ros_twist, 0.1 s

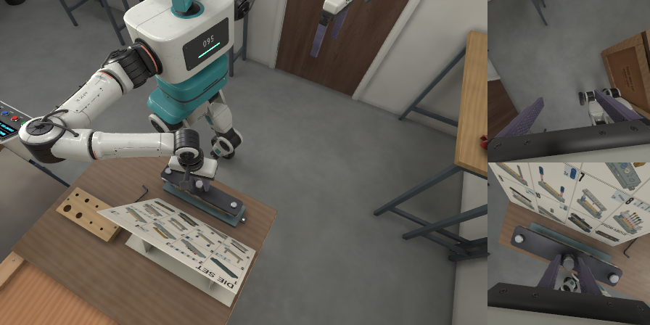R 382 -317 141, 0 0 -100, -88 -47 0, 39. L 407 330 346, 0 0 -100, 0 -100 0, 128. Base. Camera 686 -488 910, -28 38 -88, 76 64 4

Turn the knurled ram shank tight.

right_twist: {linear: {x: -0.006, y: -0.011, z: 0.150}, angular: {x: 0.00, y: 0.00, z: 0.00}}
right_gripper: {position: 0.039}
left_twist: {linear: {x: 0.000, y: 0.000, z: 0.000}, angular: {x: 0.00, y: 0.00, z: 0.00}}
left_gripper: {position: 0.128}
cmd_vel: {linear: {x: 0.000, y: 0.000}, angular: {z: 0.00}}
